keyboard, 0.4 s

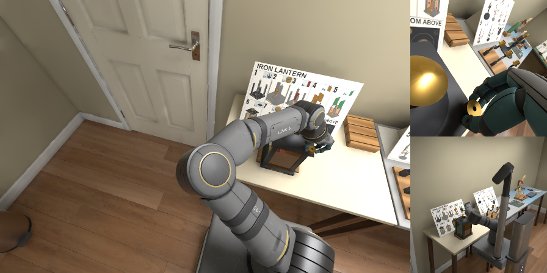R 361 548 318, 0 100 1, 100 0 -4, 19, tips 13 24 104, 20 55 105, 5 55 105. Base. Head 16 56. Camera 747, 0 83 56, 100 0 0

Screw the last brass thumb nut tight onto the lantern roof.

> f1 w1 e45 x15 thumb 0 3 -1 index -1 -1 0 middle 0 -2 -1
